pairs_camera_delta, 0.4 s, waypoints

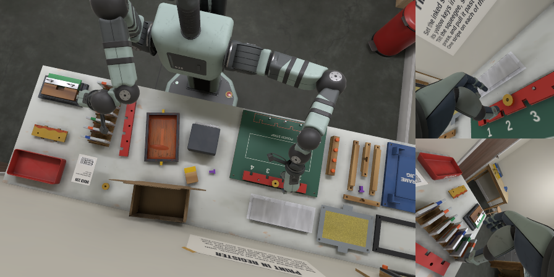R -392 -120 884, -1 -3 100, -97 -24 -1, 70, tips 13 -2 104, 17 81 106, 3 81 106, -10 81 102. L 291 173 975, -1 16 99, -6 -99 16, 25, tips 12 -14 104, 13 -66 106, 5 -36 62, -8 -34 55. Base. Camera 1097, 1 -16 -99

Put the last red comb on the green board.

R: position x=+51 y=+44 z=+151 rotation rx=-8.7 ry=-3.4 rz=-7.8 grip=+1 thumb thumb_x=+0 thumb_y=+0 thumb_z=+0 index index_x=+0 index_y=+0 index_z=+0 middle middle_x=+0 middle_y=+0 middle_z=+0 ring ring_x=+0 ring_y=+0 ring_z=+0 | L: position x=+1 y=-1 z=-4 rotation rx=+0.1 ry=-0.4 rz=-2.5 grip=+1 thumb thumb_x=+0 thumb_y=+0 thumb_z=+0 index index_x=+0 index_y=+0 index_z=+0 middle middle_x=+0 middle_y=+0 middle_z=+0 ring ring_x=+0 ring_y=+0 ring_z=-1 | base forward=+0 left=+0 turn_left=+0.0
